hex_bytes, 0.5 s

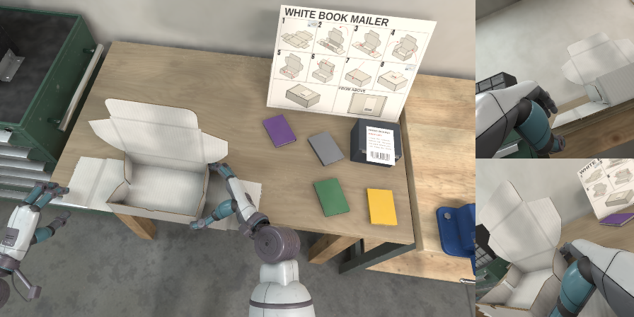R -84 799 305, -89 44 14, 15 -1 99, 119, tips 27 -26 144, 33 144 143, 8 144 147. L -456 812 282, 28 65 71, -3 74 -67, 52, tips 21 -22 154, 30 -95 155, 5 -94 154. Base. Camera 1698, 2 89 46, 100 -2 0

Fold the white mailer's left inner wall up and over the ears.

8008008008008008000008008008008008008008008008007B26E29308038158138ED800800800800800800800800800800800800
